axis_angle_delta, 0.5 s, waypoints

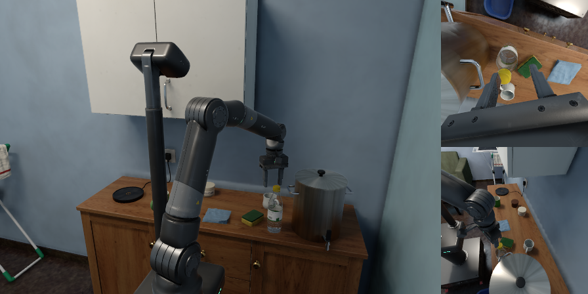R 263 493 245, 1 0 -100, -85 -53 -1, 55. Camera 383 -641 765, -28 91 -31, 96 29 0

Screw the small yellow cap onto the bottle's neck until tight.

position: -1.5 -3.3 0.5; rotation: -0.34 0.94 -0.02 0.1
